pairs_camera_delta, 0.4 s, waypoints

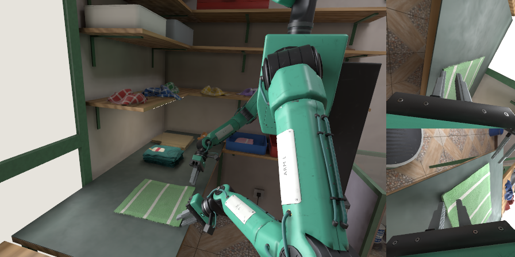R -1 263 1058, -30 85 -43, -22 -50 -84, 24. L -40 339 791, -73 52 44, -62 -78 -11, 20. Base. Camera 1387, 5 -96 -28

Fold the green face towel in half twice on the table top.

R: position x=+3 y=-31 z=+3 rotation rx=-1.4 ry=+2.5 rz=+1.5 grip=+4 | L: position x=+5 y=-26 z=-11 rotation rx=-1.8 ry=+2.2 rz=-4.8 grip=+7 | base forward=+0 left=+0 turn_left=+0.0
